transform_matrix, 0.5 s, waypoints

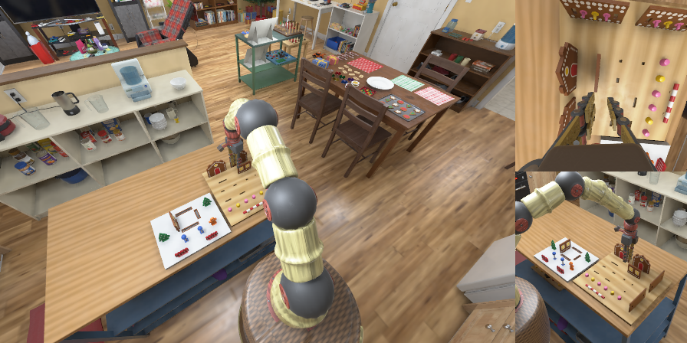R 706 -187 996, 0 2 -100, -100 -9 0, 26. Base. Camera 43 145 1846, 50 -36 -78, -58 -81 0
matrix: 0.085 -0.996 -0.005 0.706 -0.996 -0.085 0.015 -0.187 -0.015 0.004 -1.000 0.996; gripper: 0.026
base: 0.000 0.000 0.000

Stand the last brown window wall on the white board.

matrix: -0.062 -0.998 0.001 0.717 -0.998 0.062 0.004 -0.243 -0.005 -0.001 -1.000 0.976
